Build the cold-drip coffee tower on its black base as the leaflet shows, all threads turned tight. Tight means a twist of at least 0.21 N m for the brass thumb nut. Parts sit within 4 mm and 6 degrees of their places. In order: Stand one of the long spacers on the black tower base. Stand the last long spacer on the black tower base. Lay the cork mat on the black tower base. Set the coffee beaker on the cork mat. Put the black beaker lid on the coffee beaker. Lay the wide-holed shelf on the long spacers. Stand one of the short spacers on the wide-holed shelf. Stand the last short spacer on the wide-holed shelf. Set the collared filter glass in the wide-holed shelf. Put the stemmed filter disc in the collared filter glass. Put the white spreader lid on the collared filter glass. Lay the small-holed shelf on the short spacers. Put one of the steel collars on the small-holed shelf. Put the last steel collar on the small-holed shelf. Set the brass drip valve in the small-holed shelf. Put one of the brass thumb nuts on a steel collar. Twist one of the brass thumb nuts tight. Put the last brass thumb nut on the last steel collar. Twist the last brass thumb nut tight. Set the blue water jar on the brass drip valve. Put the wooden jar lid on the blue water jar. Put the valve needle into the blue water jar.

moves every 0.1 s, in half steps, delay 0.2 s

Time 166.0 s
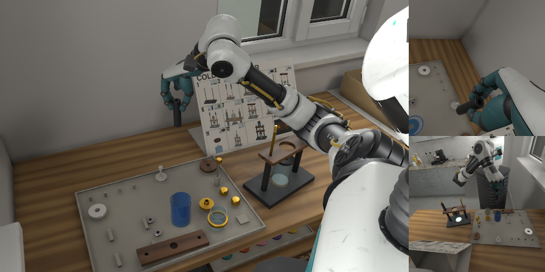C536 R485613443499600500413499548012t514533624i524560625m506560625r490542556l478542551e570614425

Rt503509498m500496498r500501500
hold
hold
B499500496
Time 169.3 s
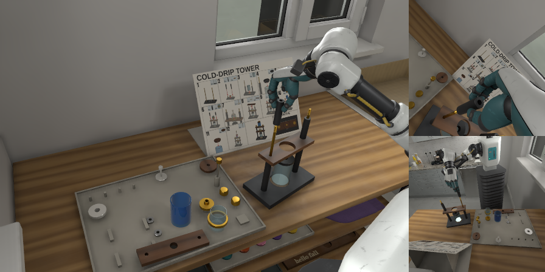C536 R553617455498600502438498579012t515533624i524560625m506560625r490543556l478542551e629613404

R496506500
R496506500
R497508499
R497508499
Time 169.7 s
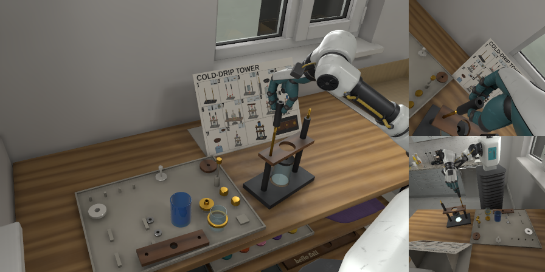C536 R553619455499600502437497578012t514533624i524560625m506560625r490543556l478542551e630614403

R496508497
R496508497
hold
hold
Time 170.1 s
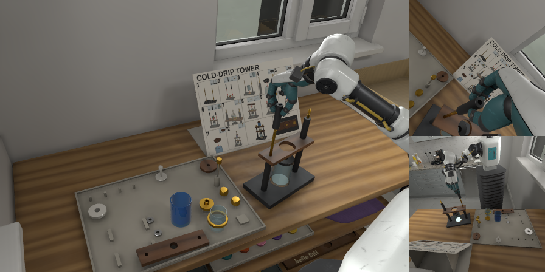C536 R553621455499600502437497578012t514533624i524560625m506560625r490543556l478542551e630614403

hold
R497516499
R497538499
R497564499t502509498
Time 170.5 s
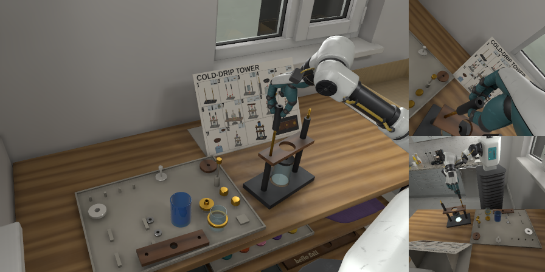C536 R553622455498600502437497578012t514533624i524560625m506560625r490543556l478542551e631614402

R498578496503500501500
R498580496
R496570497
R496554497
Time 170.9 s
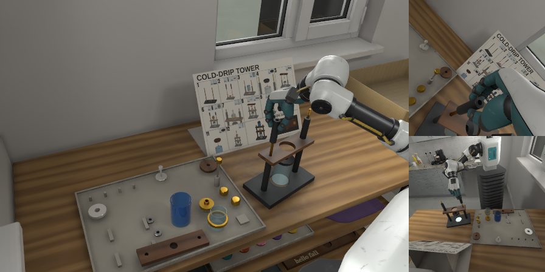C536 R553635455498600503437497578012t514533624i524560625m506560625r490543556l478542551e634617399

R496538497
R497518499502500499500
R497504499
hold
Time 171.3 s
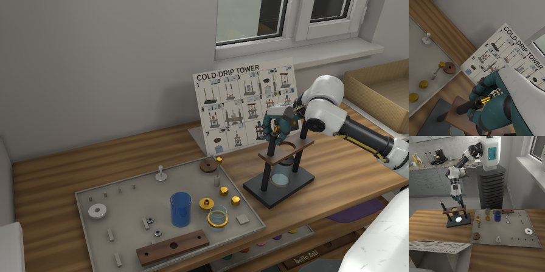C536 R553646455498600503437496578012t514533624i524560625m506560625r490543556l478542551e633625394

hold
Rt501504499i499497499m500498499
R497496499t499500500i500499500m500499500
R497494499t500498500i500502500m500502500
R497490499t500496500i500504500m500504500
